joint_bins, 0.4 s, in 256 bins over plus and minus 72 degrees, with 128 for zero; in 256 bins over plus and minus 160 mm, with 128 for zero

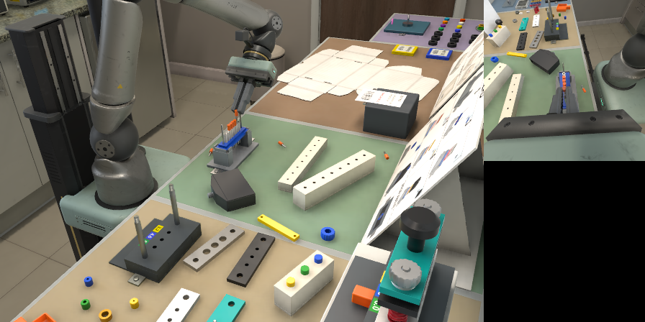R joints -16 10 37 114 -32 100 -28, 311 149 114, -1 -75 -66, -100 1 0, 6. Torso joints 352. Camera 824 -751 623, -42 73 -54, 88 46 -6

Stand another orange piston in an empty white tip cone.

130 130 130 129 128 127 130 0 128
